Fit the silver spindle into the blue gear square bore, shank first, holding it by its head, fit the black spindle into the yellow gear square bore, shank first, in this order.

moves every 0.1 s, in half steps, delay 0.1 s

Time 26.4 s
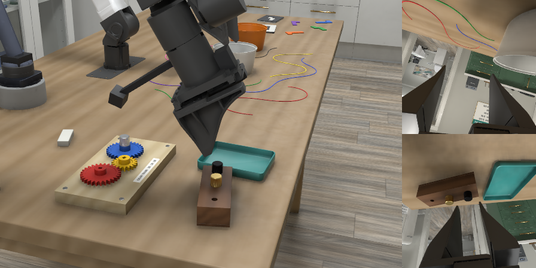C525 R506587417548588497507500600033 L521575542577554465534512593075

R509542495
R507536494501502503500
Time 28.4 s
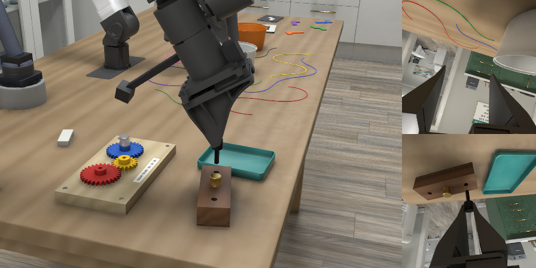C525 R508583416549587497507499600014 L521575542577554465534512593075

R472488510500510496500
R447494515500516496500
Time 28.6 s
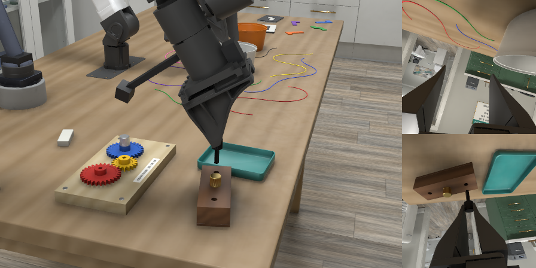C525 R507582416549587497508499600014 L521575542577554465534512593075

R427496523500520496500
R414496526500522496500
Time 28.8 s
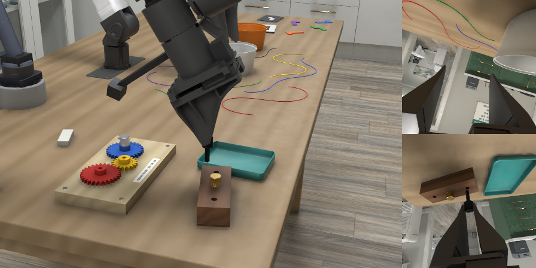C525 R501582418549587494514499599014 L521575542577554465534512593075

R409496529499524497500
R408498526499524497500
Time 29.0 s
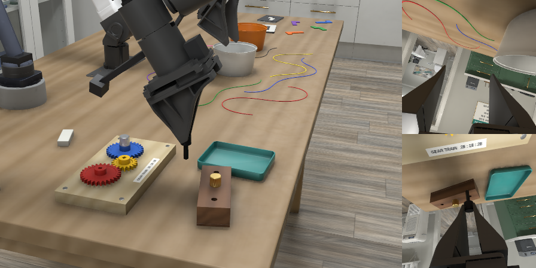C525 R492582420549587490522499598014 L521575542577554465534512593075

R409500524500522500500
R420504518499520502500
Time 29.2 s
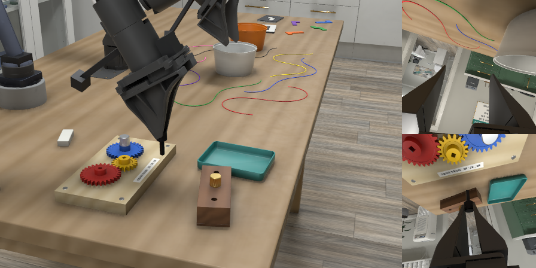C525 R483582423548586486530499595014 L521575542577554465534512593075

R438510514499514504500
R460512508499508504500
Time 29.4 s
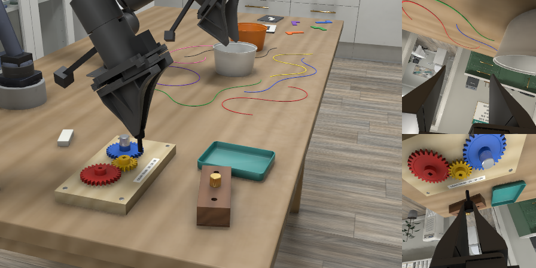C525 R476583425547587483536499593014 L521575542577554465534512593075

R479508505
R491502501499502502500
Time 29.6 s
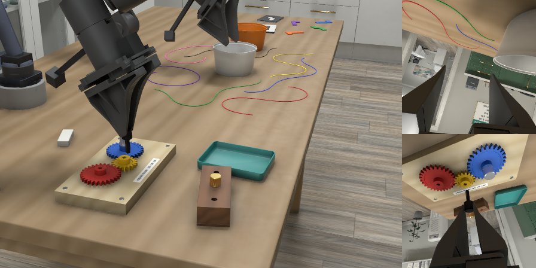C525 R473584425545587482537500593014 L521575542577554465534512593075

R493500502
hold
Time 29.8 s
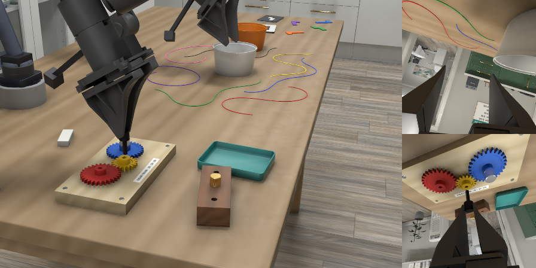C525 R473584425545587482538500593014 L521575542577554465534512593075

R496500500500502500500
R497500501503506499500
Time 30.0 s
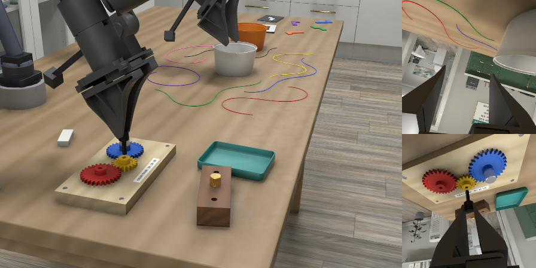C525 R473584425545587482538500593014 L521575542577554465534512593075

R497498501503506499500
hold
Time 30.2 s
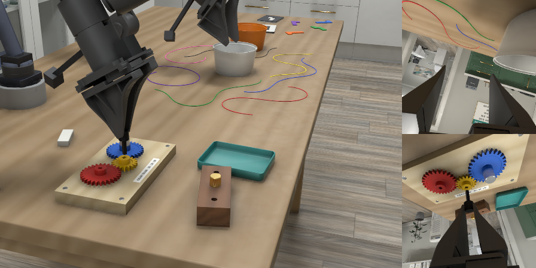C525 R473584425545587482540499592014 L521575542577554465534512593075

hold
R498506499501500503500
R498512499500500504500
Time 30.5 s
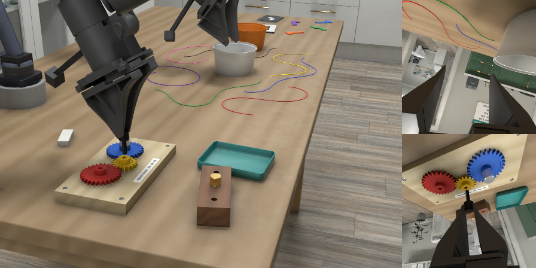C525 R473584425545588482540499592014 L521575542577554465534512593075

R497516501500500506500
R498518499500502506500
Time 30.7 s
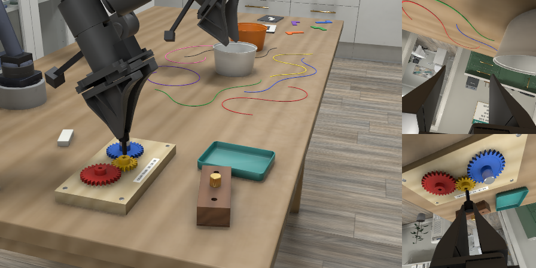C525 R473585426543588482540499592014 L521575542577554465534512593075

hold
hold
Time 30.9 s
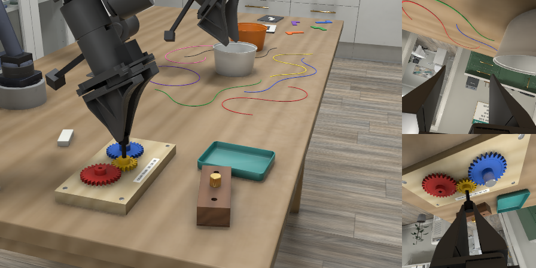C525 R473587426542589481540500592014 L521575542577554465534512593075

hold
R498516499
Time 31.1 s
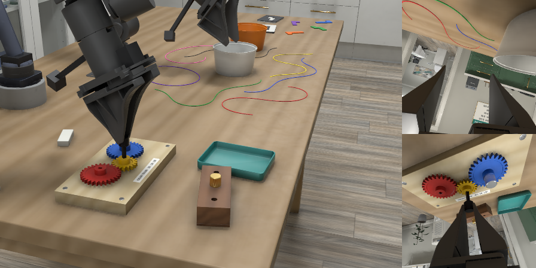C525 R473587425542589481540500592014 L521575542577554465534512593075

R498528499500500500500
R497534501498500499500
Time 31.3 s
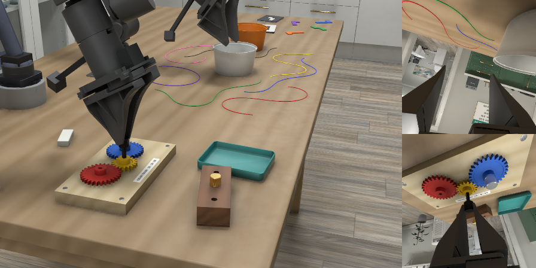C525 R473588425542589481540500592014 L521575542577554465534512593075

R497538501
R497546501498502499500
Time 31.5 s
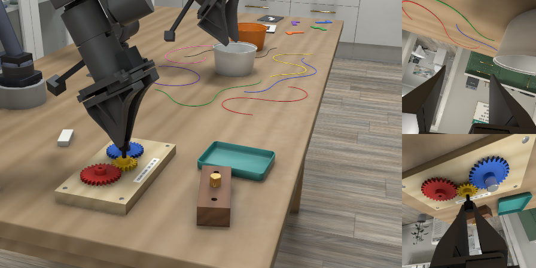C525 R473590426543588481540500592014 L521575542577554465534512593075

R497538501
R497526501
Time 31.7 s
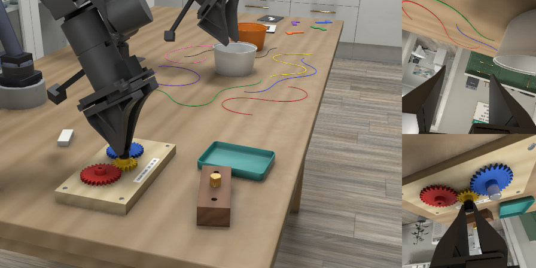C525 R473592426544588480540501592014 L521575542577554465534512593075

R497524501
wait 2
R499514502500500500519
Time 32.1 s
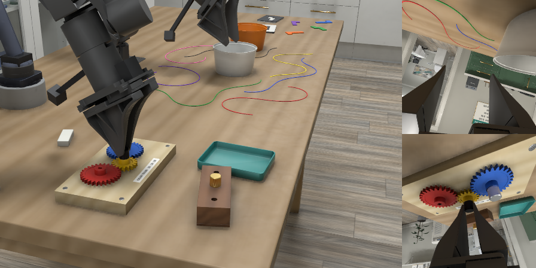C525 R473592426544588480540501592014 L521575542577554465534512593075

R501504503
R502502501
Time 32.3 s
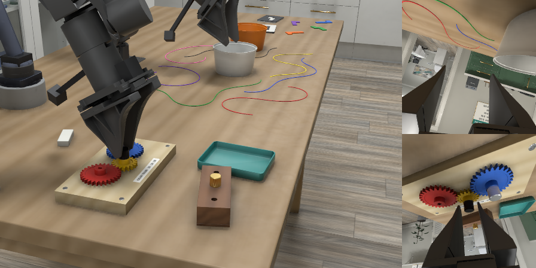C525 R473592426544588480540501592033 L521575542577554465534512593075

hold
hold
R503502503
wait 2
R504472501501500498500
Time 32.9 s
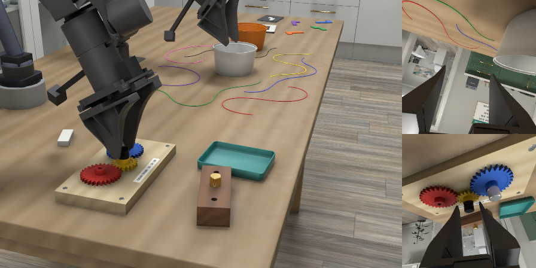C525 R473592426544588480540501592033 L521575542577554465534512593075

R506440502500500496500
R506414502
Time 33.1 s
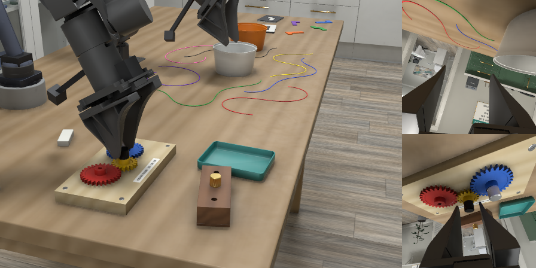C525 R473590426543588480540501592033 L521575542577554465534512593075

R504406501
R502416501
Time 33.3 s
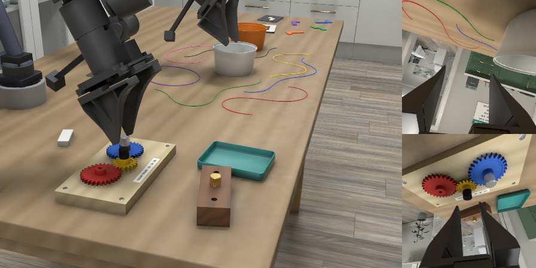C525 R473582426544587480540501592033 L521575542577554465534512593075

R501434503
R499460502
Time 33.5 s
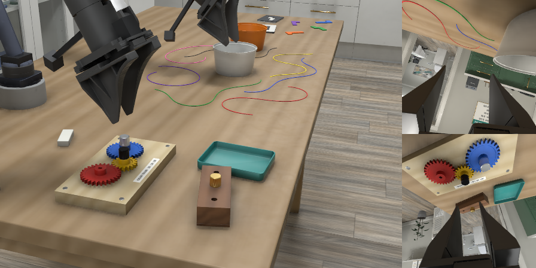C525 R473575426545587480540500592033 L521575542577554465534512593075

hold
hold
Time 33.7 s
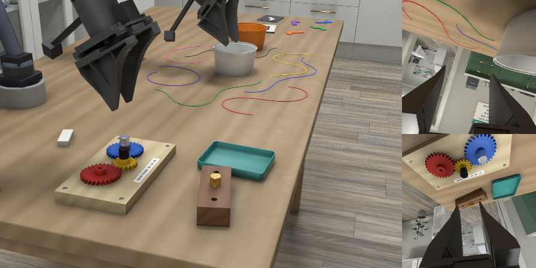C525 R473572426544587480540500592033 L521575542577554465534512593075

hold
hold
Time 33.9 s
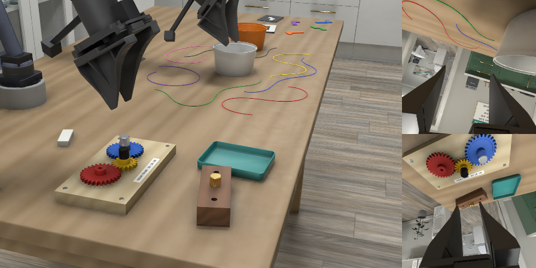C525 R473572426544587480540501592033 L521575542577554465534512593075

hold
hold
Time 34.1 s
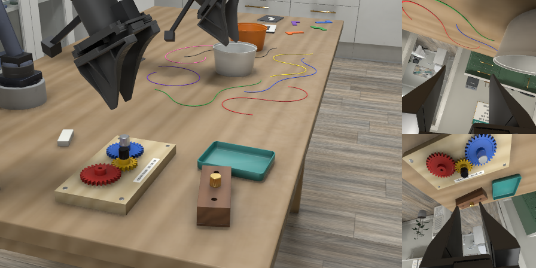C525 R473572426544587480540501592033 L521575542577554465534512593075

hold
hold
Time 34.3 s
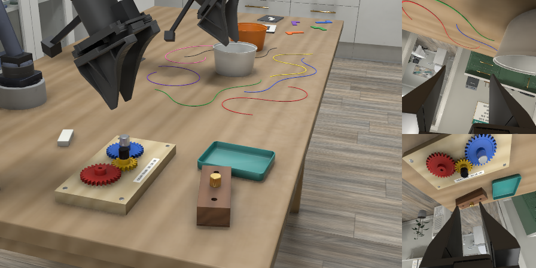C525 R473572426544587480540501592033 L521575542577554465534512593075

hold
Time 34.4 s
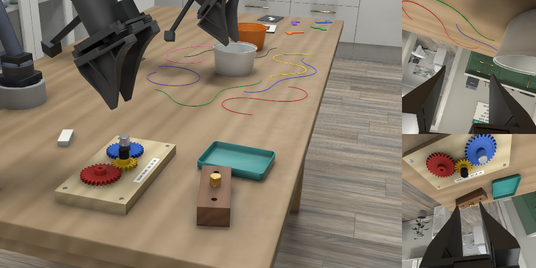C525 R473572426544587480540501592033 L521575542577554465534512593075

hold
hold
hold
hold
hold
hold
hold
hold
hold
hold
hold
hold
hold
hold
hold
hold
hold
hold
hold
hold
hold
hold
hold
hold
hold
hold
hold
hold
hold
hold
hold
hold
hold
R502490501
hold
hold
hold
hold
hold
hold
hold
hold
hold
hold
hold
hold
hold
hold
hold
hold
hold
hold
R502490501
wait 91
done
